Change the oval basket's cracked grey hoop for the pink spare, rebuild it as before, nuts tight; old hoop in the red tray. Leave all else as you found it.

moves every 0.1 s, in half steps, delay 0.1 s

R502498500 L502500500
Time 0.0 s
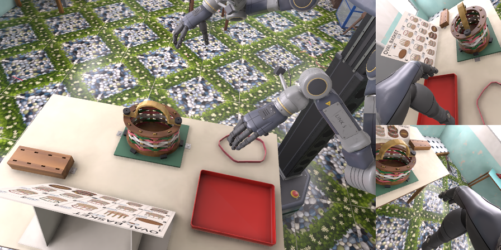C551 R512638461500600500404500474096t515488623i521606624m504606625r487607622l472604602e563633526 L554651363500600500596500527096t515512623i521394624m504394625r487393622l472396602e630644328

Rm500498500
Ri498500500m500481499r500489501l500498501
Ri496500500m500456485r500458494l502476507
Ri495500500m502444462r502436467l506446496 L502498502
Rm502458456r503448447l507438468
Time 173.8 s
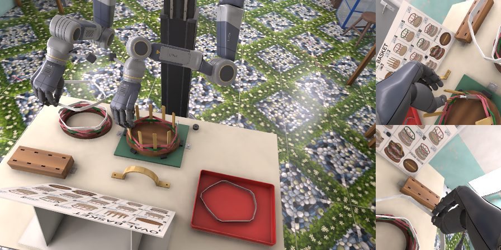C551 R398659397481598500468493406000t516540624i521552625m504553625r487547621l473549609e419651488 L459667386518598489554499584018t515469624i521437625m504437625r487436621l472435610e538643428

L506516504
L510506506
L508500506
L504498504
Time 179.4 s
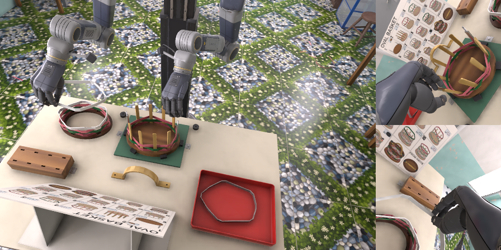C551 R398659397481598500468493406000t516540624i521552625m504553625r487547621l473549609e419651488 L498668402518598489554499584018t515469624i521437625m504437625r487436621l472435610e549653480

L508506508
L506500506
L504498502
L498488500
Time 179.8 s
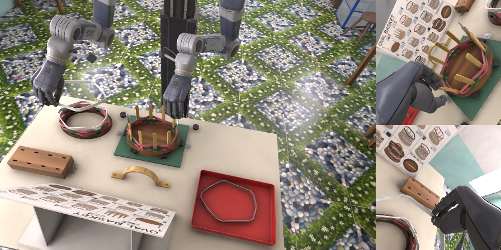C551 R398659397481598499468493406000t516540624i521552625m504553625r487547621l473549609e419651488 L499671403518598489554500584018t515469624i521437625m504437625r487436621l472435610e550653483

L496478498
L496470498
L494468500500498500500
L480478506500488500500
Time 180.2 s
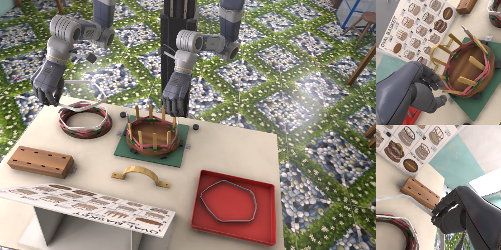C551 R398659397481598500468493406000t516540624i521552625m504553625r487547621l473549609e419651488 L498666402518598489554500584018t515469624i521437625m504437625r487436621l472435610e549654478

L468492514500476500500
L462498518500470500500
L460500518500468500500
L460500518500468500500
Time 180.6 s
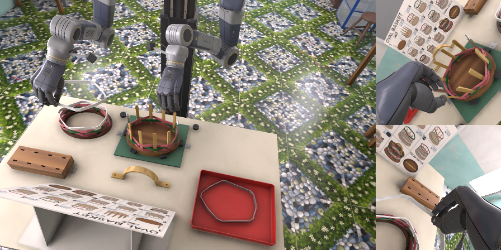C551 R398659397481598499468493406000t516540624i521552625m504553625r487547621l473549609e419651488 L492664404519598492541500591018t515469624i521437625m504437625r487436621l472435610e547654470

L462500518500468500500
L462498518500468502500
L462498520500468502500
L462500518500470500500
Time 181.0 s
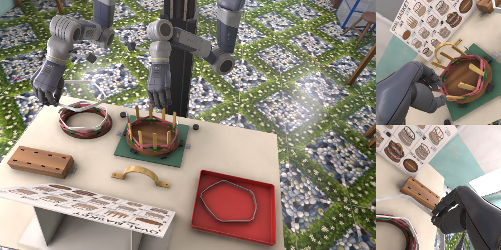C551 R398659397481598500468493406000t516540624i521552625m504553625r487547621l473549609e419651488 L482664408520598497515500599018t515469624i521437625m504437625r487436621l472435610e539653455

L466500516500472500500
L480498510500482500500
hold
hold
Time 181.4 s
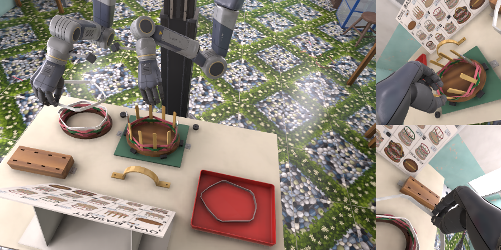C551 R398659397481598500468493406000t516540624i521552625m504553625r487547621l473549609e419651488 L476664411521598500498500600018t515469624i521437625m504437625r487436621l472435610e532651449

Rt501513495i498489496
L502502502
L502512502
L502524502
